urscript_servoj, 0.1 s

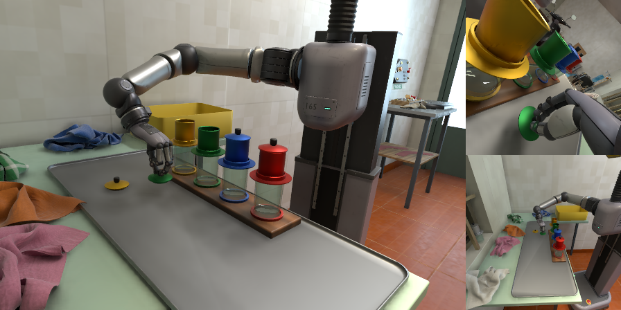R joints 99 69 66 89 -44 -72 -94, 441 -248 62, -1 6 -100, -15 99 6, 8, tips 12 27 105, 20 47 106, 5 48 106, -8 34 55. Torso joints 752. Base. Camera 910 288 327, -78 -55 -30, -59 81 6
servoj([1.7221, 1.2113, 1.1457, 1.5478, -0.7685, -1.2529, -1.6384])
rq_move(231)
set_thumb([0.012, 0.027, 0.105])
set_index([0.020, 0.047, 0.106])
set_middle([0.005, 0.048, 0.106])
set_ring([-0.008, 0.034, 0.055])
set_torso([0.752])
set_base([0.000, 0.000, 0.0000])

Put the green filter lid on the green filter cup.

servoj([1.8406, 1.2570, 1.2117, 1.6119, -0.7826, -1.3743, -1.5020])
rq_move(255)
set_thumb([0.013, 0.037, 0.102])
set_index([0.019, 0.045, 0.104])
set_middle([0.005, 0.044, 0.103])
set_ring([-0.008, 0.034, 0.052])
